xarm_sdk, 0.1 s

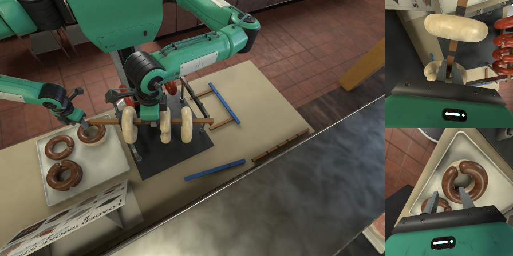R 309 -338 92, -1 0 -100, 67 74 -1, 50. L 573 -58 338, 0 -2 -100, -92 40 -1, 13. Base. Camera 885 -121 864, -39 27 -88, 45 89 7
right.set_servo_cartesian([308.9, -337.7, 91.9, -179.6, -0.1, 137.7])
right.set_gripper_position(386)
left.set_servo_cartesian([572.7, -57.6, 338.3, -179.6, -0.8, -113.7])
left.set_gripper_position(100)
base.move(0.0, 0.0, 0.0)

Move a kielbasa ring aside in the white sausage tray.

right.set_servo_cartesian([306.9, -338.5, 73.9, -179.5, -0.1, 137.7])
left.set_servo_cartesian([572.6, -57.6, 340.6, -179.6, -0.6, -113.7])
left.set_gripper_position(0)
base.move(0.1, 0.0, 0.0)
